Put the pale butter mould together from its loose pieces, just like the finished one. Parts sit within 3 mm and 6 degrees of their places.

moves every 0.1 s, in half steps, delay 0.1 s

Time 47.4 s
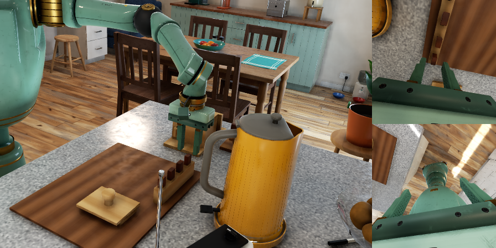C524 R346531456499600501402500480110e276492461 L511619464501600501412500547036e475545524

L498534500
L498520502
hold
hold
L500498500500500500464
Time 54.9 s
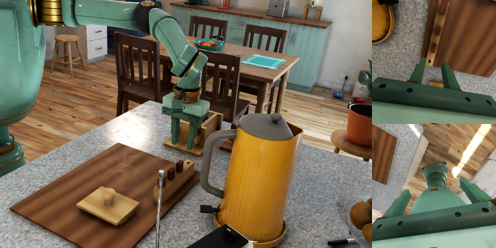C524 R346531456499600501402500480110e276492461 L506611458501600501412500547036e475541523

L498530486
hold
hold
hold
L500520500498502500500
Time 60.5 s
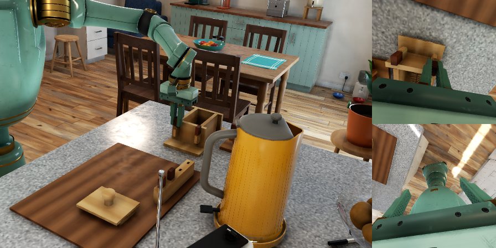C524 R346531456499600501402500480110e276492461 L502622514499600501411499546011e471554577

L498508500
hold
hold
hold
L500498500500500500517
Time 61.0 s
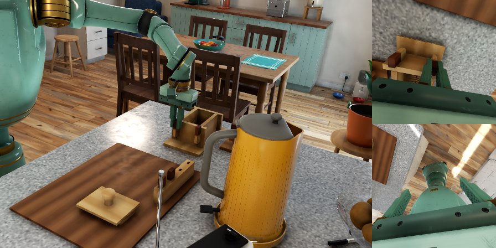C524 R346531456499600501402500480110e276492461 L501623514499600501411499546011e471554577

hold
hold
hold
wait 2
L500476500
L500450498
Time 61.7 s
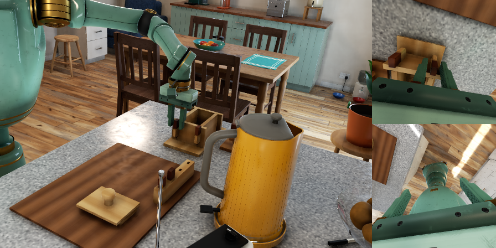C524 R346531456499600501402500480110e276492461 L501623514499600501411499546028e471554577

L498434480
L496432456500500500503
L496454421
L495480393
L496496379
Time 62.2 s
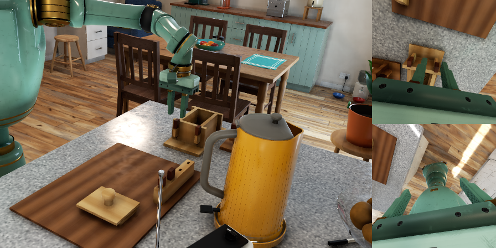C524 R346531456499600501402500480110e276492461 L501609502500600501411499546031e474549571

L496502379498502498500
L495502381e512466384
L495502383498502498504e501466382
L496500379
L496502379498500498503
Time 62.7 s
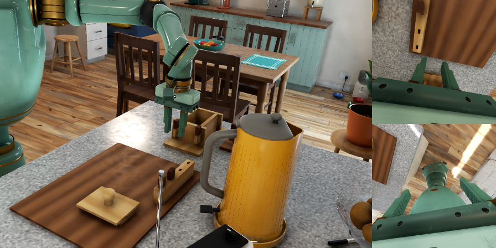C524 R346531456499600501402500480110e276492461 L500609470500600500412500548035e478540540

L496510387498500498500
L498518399
L498530431
L500538465
L502526489
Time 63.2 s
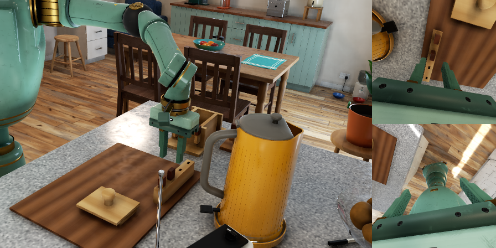C524 R346532456499600501402500480110e276492461 L500614446500600500412500547036e470541510

L502510500
hold
hold
L500520498500502498500
L499540496
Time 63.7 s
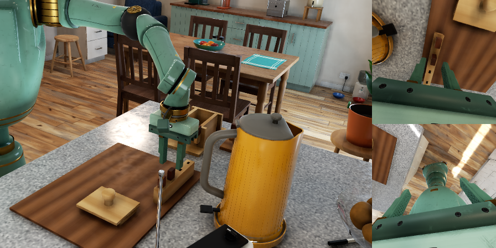C524 R346531456499600501402500480110e276492461 L500618445501600500412501548036e469544508

L499548496500502500500
L500540498
L500524500
hold
hold
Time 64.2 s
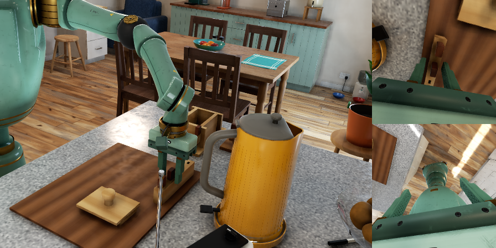C524 R346531456499600501402500480110e276492461 L500626444501600500413501549036e467549505

L500498502500500500464
hold
hold
hold
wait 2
L500472500e503478506
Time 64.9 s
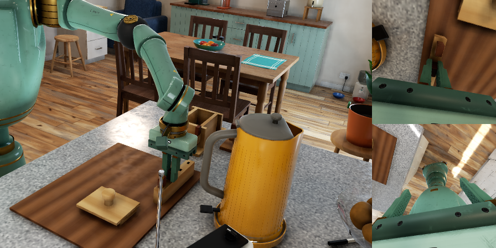C524 R346531456499600501402500480110e276492461 L500626444501600500413501549011e467549505

L500444500e508462509
L500416500
L499404506500498500500
L504406524500482500500
L510422545500462502500
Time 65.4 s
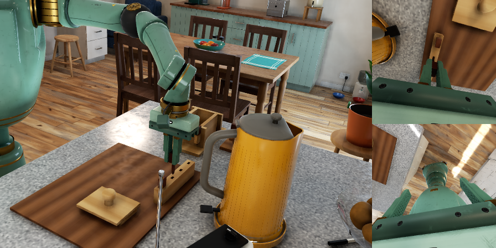C524 R346531456499600501402500480110e276492461 L500611444502600499412502548011e469540509

L515452574500438502500
L520482598500420502500
L522498612500412502500
L525500613502408502500
L524500611502406502500
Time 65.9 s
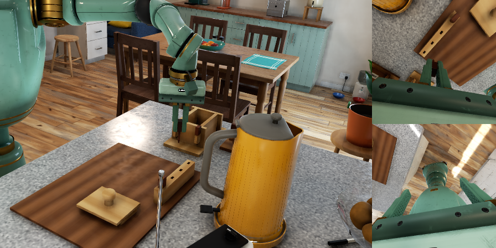C524 R346531456499600501402500480110e276492461 L504600464501600499400501493011e477535531

L522500612500406502500
L522500612500408502500
L525500613500406502500
L525500613502406502500
L524500611502406502500
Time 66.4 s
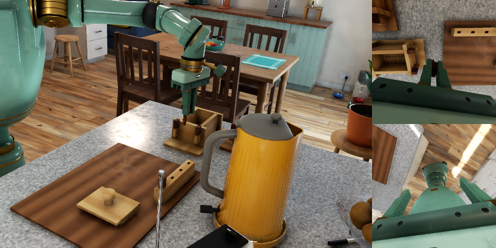C524 R346531456499600501402500480110e276492461 L511601496501600499446499416011e476547562

L522500612502406500500
L522502610502408500500e472530570
L525502613500406500500e471528564
L525500613500406502500e468520561
L525500613502408502500e468510557
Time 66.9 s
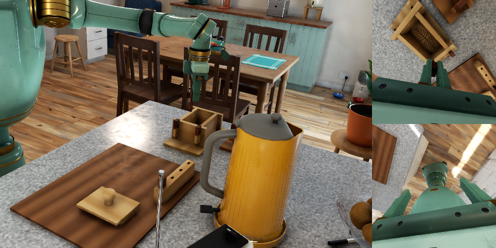C524 R346531456499600501402500480110e276492461 L516601522500600499519499402011e471554578

L522500608502410500500e470504550
L520504602502414500500e472498546
L518510586502428500500e478496535
L513526559500452500500e484508521
L507536529500476500500
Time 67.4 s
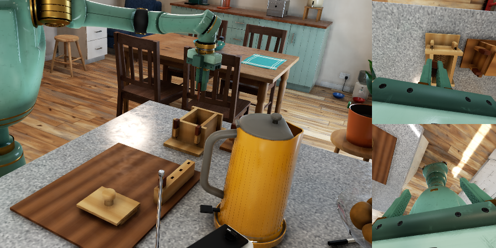C524 R346531456499600501402500480110e276492461 L521602549500600500583501444011e463555590

L502526510502490500500
L500510502
L498500500500500498500
hold
hold
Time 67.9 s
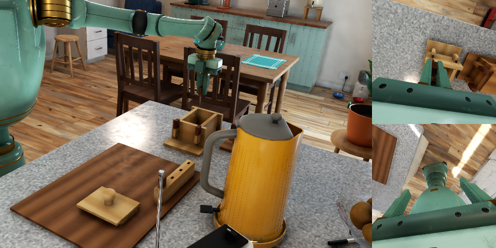C524 R346531456499600501402500480110e276492461 L522608552500600501589500454011e462557591

L500510500500502502500
L500522498
L500524498
L498522500
L498518500e498514498
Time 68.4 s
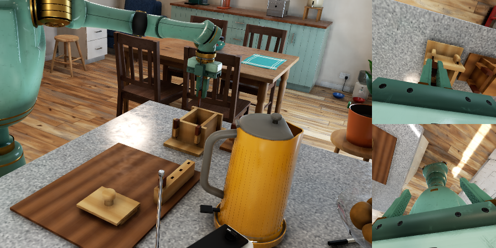C524 R346531456499600501402500480110e276492461 L522611552499600501588501453011e462558591

L498514500
L500508500
hold
hold
hold
